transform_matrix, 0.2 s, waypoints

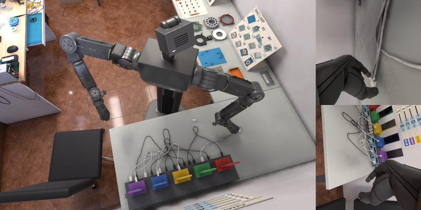R 336 -340 966, 39 -18 -90, 42 91 0, 15, tips 13 20 105, 13 59 105, 6 37 62, -8 34 55, -18 33 50. L 89 549 802, -49 51 -70, -72 -69 0, 16, tips 13 -19 105, 13 -59 105, 6 -36 62, -9 -33 56, -18 -33 50. Base. Camera 585 119 2103, -36 -12 -93, -30 95 -1
right matrix: -0.818 0.422 0.390 0.336 0.383 0.906 -0.178 -0.340 -0.429 0.004 -0.903 0.966; gripper: 0.015; thumb: 0.013 0.020 0.105; index: 0.013 0.059 0.105; middle: 0.006 0.037 0.062; ring: -0.008 0.034 0.055; little: -0.018 0.033 0.050
left matrix: 0.486 -0.723 -0.491 0.089 -0.510 -0.691 0.512 0.549 -0.710 0.002 -0.704 0.802; gripper: 0.016; thumb: 0.013 -0.019 0.105; index: 0.013 -0.059 0.105; middle: 0.006 -0.036 0.062; ring: -0.009 -0.033 0.056; little: -0.018 -0.033 0.050
base: 0.000 0.000 0.000

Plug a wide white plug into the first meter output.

right middle: 0.006 0.036 0.061; little: -0.018 0.033 0.049
left matrix: 0.487 -0.723 -0.490 0.090 -0.511 -0.691 0.511 0.551 -0.708 0.002 -0.706 0.792; index: 0.013 -0.060 0.105; ring: -0.009 -0.034 0.056
